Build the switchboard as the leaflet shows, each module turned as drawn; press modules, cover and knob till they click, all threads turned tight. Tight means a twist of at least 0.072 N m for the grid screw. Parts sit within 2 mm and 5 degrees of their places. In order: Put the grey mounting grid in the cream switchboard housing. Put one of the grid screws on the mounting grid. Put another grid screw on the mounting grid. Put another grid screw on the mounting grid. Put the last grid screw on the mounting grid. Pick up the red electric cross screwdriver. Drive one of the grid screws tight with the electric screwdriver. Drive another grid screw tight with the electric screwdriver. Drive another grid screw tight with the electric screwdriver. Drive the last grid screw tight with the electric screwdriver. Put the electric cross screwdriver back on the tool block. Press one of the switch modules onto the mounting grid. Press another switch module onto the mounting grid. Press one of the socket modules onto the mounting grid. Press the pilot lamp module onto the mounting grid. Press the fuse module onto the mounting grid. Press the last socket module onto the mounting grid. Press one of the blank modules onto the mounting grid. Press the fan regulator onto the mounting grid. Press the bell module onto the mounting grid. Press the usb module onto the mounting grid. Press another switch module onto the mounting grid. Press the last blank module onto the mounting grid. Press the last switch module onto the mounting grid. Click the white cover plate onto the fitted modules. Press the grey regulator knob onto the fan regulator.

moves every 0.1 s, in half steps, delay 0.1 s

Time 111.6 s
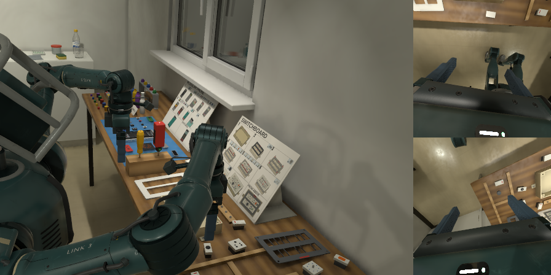C522 R509633440500600500476500597110e493590367 L447625511500600500525500403110e380583544

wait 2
L499500503
L499500505499498498500
L498500508496494498500e489508502
L496500509495494499500
L497500511493492497500e484516505
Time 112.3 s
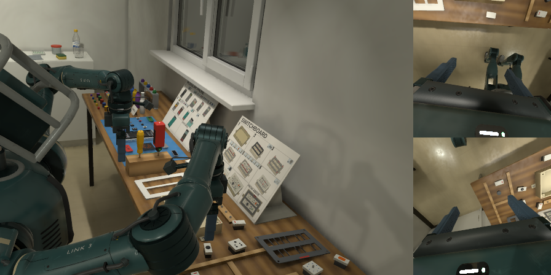C522 R509633440500600500476500597110e493590367 L446625512501600498527498404110e379584544

L498500515494490494500e481518504
L496502516492490495500e481522507
L496502516491490496500e482528509
L496504516490490495500e482532509
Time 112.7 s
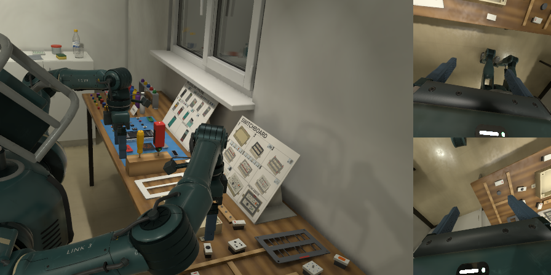C522 R509633440500600500475500597110e493590367 L445625515505600492534491406110e374590546

L498506515487490494500e480536510
L499508514485490495500e486540511
L501510513485492495500e490542511
L503512512485494495500e490544511
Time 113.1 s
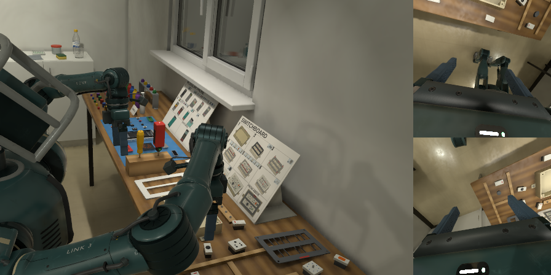C522 R509633440500600500476500597110e493590367 L445626518510598484540481410110e371597548

L507512508485494495500e496546512
L511514503484496496500e506548513
L513516499484498496500e514548512
L516514495485500498500e517546513
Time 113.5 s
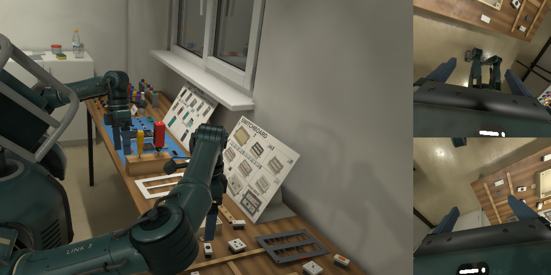C522 R509633440500600500476500597110e493590367 L447630520515594470543467416110e372610551

L520512490486504497500e524540513
L525512487487506498500e536538513
L528512481490506499500e542534512
Re500502500 L531510477491508501500e546528510
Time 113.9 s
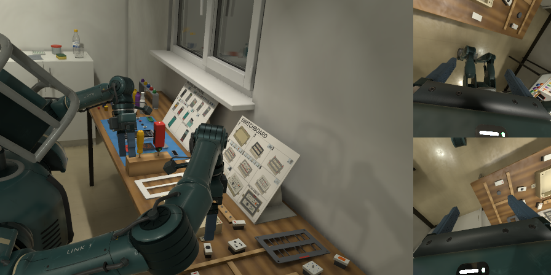C522 R509633440500600500476500597110e493590367 L451632518516591461540458418110e377616553

L531504474494510501500e550520510
Re500498500 L532500472498512501500e555510506
Re498500501 L531502470501512502500e551500504
L529498471504512502500e554494500
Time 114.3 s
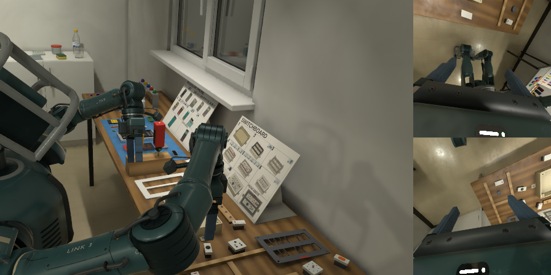C522 R509633440500600500476500597110e493590367 L459634512511589456533455417110e391621555

Re500496500 L527496472507512503500e551486500
L527496475508512502500e549478496
L525492476513510502500e544470495
L522492478515508502500e543466493
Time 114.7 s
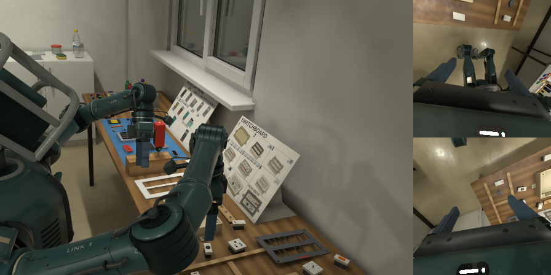C522 R509633440500600500476500597110e493590367 L464633506506591460527460413110e400618555

L519490481515506502500e537464492
L518490487515506502500e532460490
L515490491517504501500e528458488
L513490494520502502500e522456487
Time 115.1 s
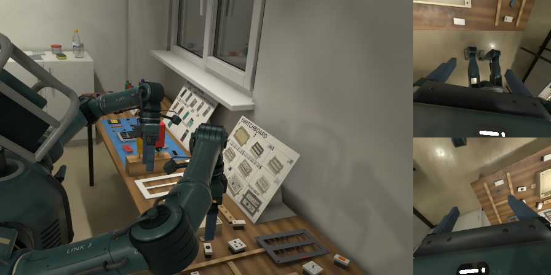C522 R509633440500600500475500597110e493590367 L469631502502596471523471407110e409609553

L511488498520502502500e518458487
L509488499517500501500e512456486
L507488500514498501500e508460486
L507488503514498501500e506466487
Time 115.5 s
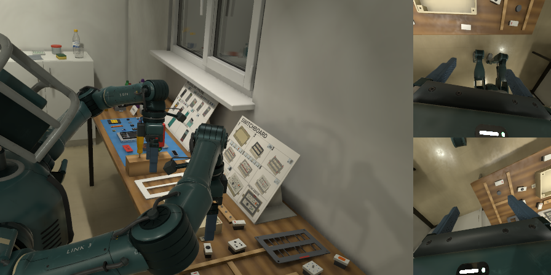C522 R509633440500600500476500597110e493590367 L471628501500599485522485404110e413600550

L506490506514498501500e504470488
L503492505512498500500e501474490
L503492505509498499500e499478491
L503494505509498499500e500482493
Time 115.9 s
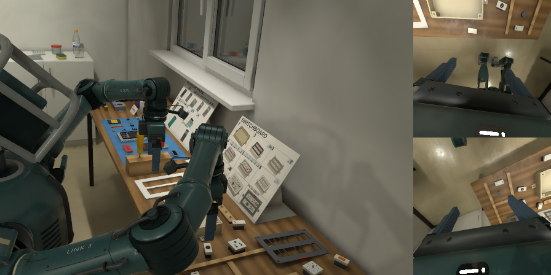C522 R509633440500600500476500597110e493590367 L472626502500600495524495403110e414593547

L502496503
L501496502
L500498500502500499500
hold
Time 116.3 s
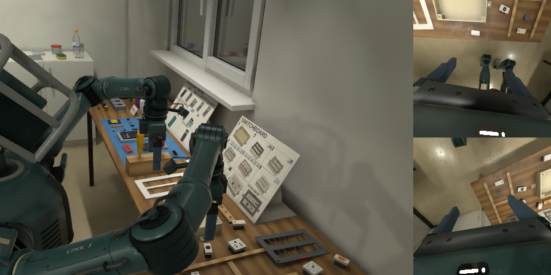C522 R509633440500600500475500597110e493590367 L473625503500600499525499403110e414590546

hold
hold
hold
B502503501
B505507502
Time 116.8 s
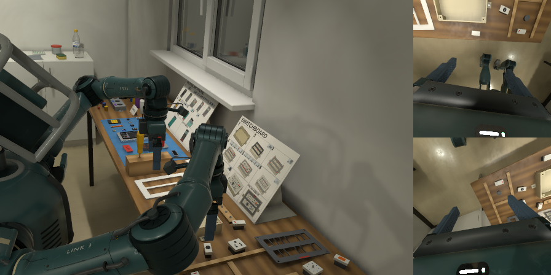C522 R509633440500600500475500597110e493590367 L473625503501600500525500403110e414590546

B508511503
B510514504
B513517505
B515520506
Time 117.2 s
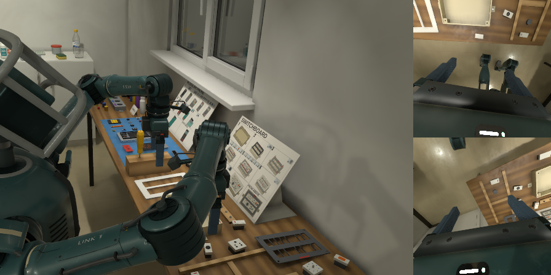C522 R511633447500600500474500597110e495590373 L474625510501600500526500403110e415590551

B517523507
B519526508
B521529509
B523531509
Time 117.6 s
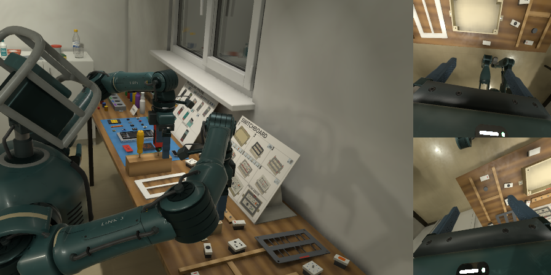C522 R516633463500600500472500596110e501590387 L477625524501600500528500404110e417590563

B524533510
B525535511
B526536511
B527537511
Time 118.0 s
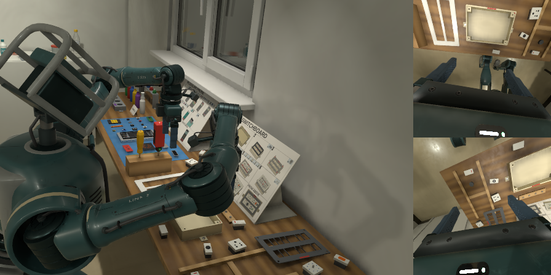C522 R521633484500600500469500595110e509590407 L481625544501600500531500405110e419590581

B528537511
B528538511
B528538511
B528538512
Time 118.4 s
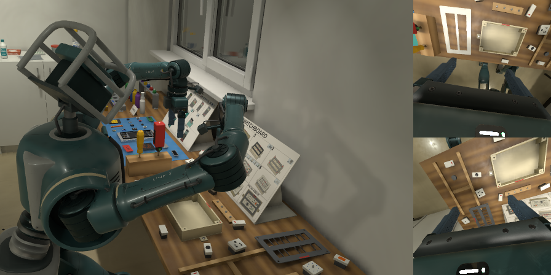C522 R527633508500600500466500594110e517590430 L484625566501600500534500406110e421590601

B527537512
B526536511
B525534510
L500500500 B524532509
